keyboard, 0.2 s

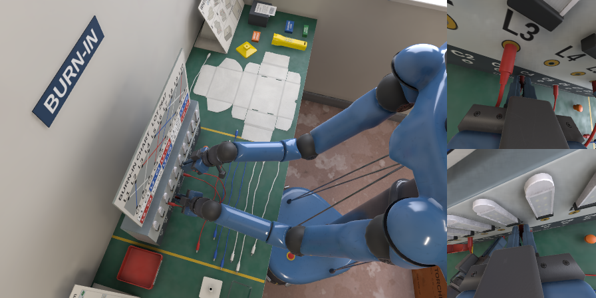R -127 1138 458, -71 70 3, 26 23 94, 11. L -156 1223 351, -61 69 40, 25 -31 92, 11. Base. Camera 2066, 2 90 43, 100 -2 0

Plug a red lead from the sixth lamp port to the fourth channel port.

R> a1 x10 L> a1 w1 x10
